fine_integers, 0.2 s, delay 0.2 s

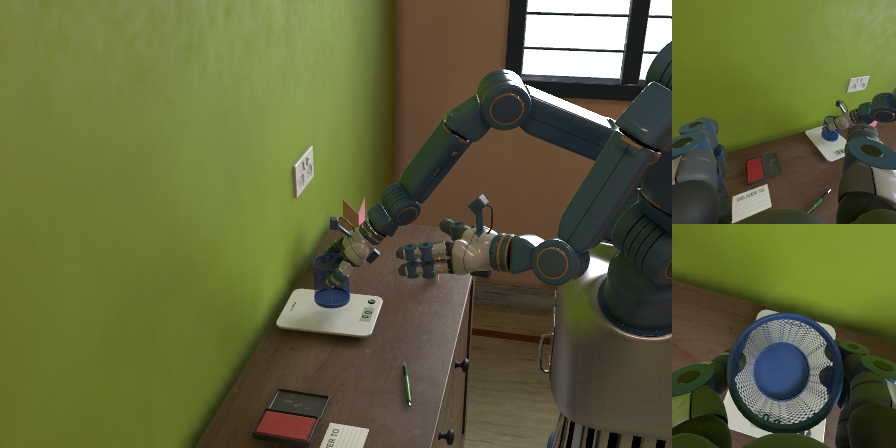R 660 -26 928, 66 17 -73, 25 -97 0, 72, tips 0 -47 116, 15 47 118, -16 47 118. L 394 302 1191, 94 -32 -14, -32 -95 1, 115, tips 0 72 116, 15 -71 117, -15 -71 117. Camera 227 1443 1790, 25 -86 -44, -96 -26 -3
65994,-2563,92818,-28128,-3569,-11105,7210,0,-4750,11582,1515,4696,11764,-1566,4744,11768,39436,30159,119146,21895,-3407,19011,11460,0,7198,11557,1522,-7067,11728,-1518,-7067,11728

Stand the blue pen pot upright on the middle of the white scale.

67717,-3127,90945,-28272,-3128,-11177,5737,0,-3979,11525,1531,4082,11752,-1539,3983,11751,39433,30136,119124,21892,-3410,19010,11460,0,7198,11557,1522,-7068,11728,-1518,-7068,11728
